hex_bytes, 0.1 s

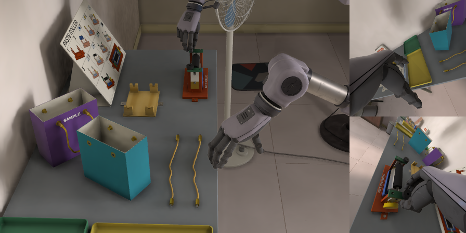R 39 912 1799, -1 100 1, -43 1 -90, 31, tips 15 24 124, 23 70 125, 5 70 126, -11 40 66, -27 38 59. L 122 754 925, 0 100 0, 98 0 19, 96, tips 15 12 123, 26 -105 124, 5 -106 125, -16 -106 122, -40 -102 103. Base. Camera 1041, -2 57 82, 100 3 0

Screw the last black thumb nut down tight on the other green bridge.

7FB7F480980981C586ABD800800800800800800800800800800800800800800800800800800800800800000800800800800800800800800800800800800800800800800800800
